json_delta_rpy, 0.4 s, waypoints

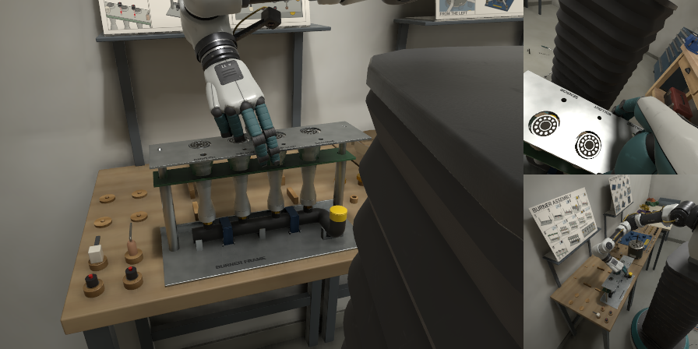R 231 -383 175, -23 -2 -97, -28 96 5, 72, tips 15 4 124, 24 95 125, 7 86 125, -10 43 56, -22 42 51. Base. Camera 203 160 393, 4 -90 -44, -100 -4 -2

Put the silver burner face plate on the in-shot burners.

{"arm": {"position": {"x": 0.3, "y": 0.3, "z": -3.9}, "grip": 0.60, "thumb": {"thumb_x": 1.9, "thumb_y": 31.0, "thumb_z": -2.0}, "index": {"index_x": -1.9, "index_y": -21.0, "index_z": 1.0}, "middle": {"middle_x": 0.0, "middle_y": -9.0, "middle_z": 0.0}, "ring": {"ring_x": -0.2, "ring_y": 0.3, "ring_z": -0.3}, "little": {"little_x": 0.4, "little_y": -0.1, "little_z": 0.0}}, "base": {"forward": -0.1, "left": 0.1, "turn_left": 0.0}}
